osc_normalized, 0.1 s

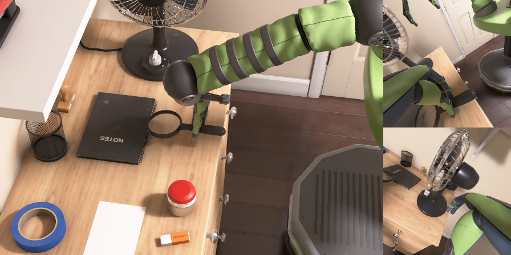R 520 21 209, 0 0 -100, 100 0 0, 118, tips 15 -28 141, 23 110 144, 6 110 144. L 605 379 66, 0 6 -100, 2 100 7, 15, tips 14 -26 147, 23 -56 144, 7 -57 144. Camera 468 1358 1168, 10 -66 -75, -99 -16 1

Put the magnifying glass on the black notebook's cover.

[0.000, 0.000, 0.000, 0.000, 0.000, 0.000, -1.00, 0.000, 0.000, 0.000, 0.000, 0.000, 0.000, 0.000, 0.000, 0.000, 0.057, -0.015, 0.009, -0.008, 0.000, 0.107, 0.99, 0.000, 0.000, 0.000, 0.000, 0.000, 0.000, 0.000, 0.000, 0.000]
